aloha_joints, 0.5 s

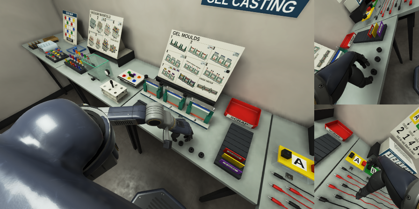R joints 80 66 -63 111 62 -87 17, 452 -360 203, 0 0 -100, 100 0 0, 96, tips 15 -12 123, 21 106 124, 4 106 125, -13 107 122, -28 104 102. L joints 74 58 -107 123 48 -56 10, 378 120 58, 3 -2 -100, -71 70 -4, 34, tips 15 -22 124, 24 -71 125, 6 -71 125, -10 -41 65, -22 -39 60. Torso joints 558. Base. Head 37 49. Camera 95 47 616, 52 40 -75, 60 -80 0
[1.289, 1.008, -1.867, 2.154, 0.833, -0.983, 0.168, 0.35, 0.015, -0.022, 0.124, 0.024, -0.071, 0.125, 0.006, -0.071, 0.125, -0.010, -0.041, 0.065, -0.022, -0.039, 0.060, 1.400, 1.150, -1.102, 1.939, 1.077, -1.519, 0.299, 1.00, 0.015, -0.012, 0.123, 0.021, 0.106, 0.124, 0.004, 0.106, 0.125, -0.013, 0.107, 0.122, -0.028, 0.104, 0.102, 0.558, 0.000, 0.000, 0.000, 0.647, 0.850]

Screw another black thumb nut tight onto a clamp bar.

[1.300, 0.930, -1.969, 2.064, 0.729, -0.904, 0.152, 0.28, 0.015, -0.026, 0.124, 0.024, -0.068, 0.125, 0.006, -0.067, 0.125, -0.010, -0.041, 0.065, -0.021, -0.039, 0.060, 1.400, 1.150, -1.102, 1.939, 1.077, -1.519, 0.299, 1.00, 0.015, -0.012, 0.123, 0.021, 0.106, 0.124, 0.004, 0.106, 0.125, -0.013, 0.107, 0.122, -0.028, 0.104, 0.102, 0.558, 0.000, 0.000, 0.000, 0.647, 0.850]
